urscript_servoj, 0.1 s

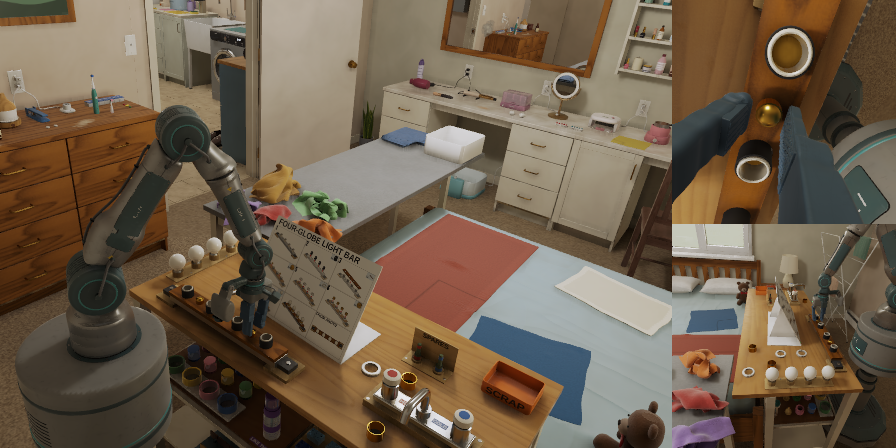R joints 26 27 132 -6 26 -111, 358 -171 876, -10 0 -100, -99 -2 10, 30. Torso joints 187. Base. Camera -485 -1060 1863, 72 52 -46, 62 -78 7
servoj([0.4509, 0.4703, 2.3077, -0.1053, 0.4517, -1.9449])
rq_move(170)
set_torso([0.187])
set_base([0.000, 0.000, 0.0000])

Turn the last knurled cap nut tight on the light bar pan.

servoj([0.4401, 0.5017, 2.3166, -0.2141, 0.3894, -2.2744])
set_base([0.000, 0.000, 0.0001])
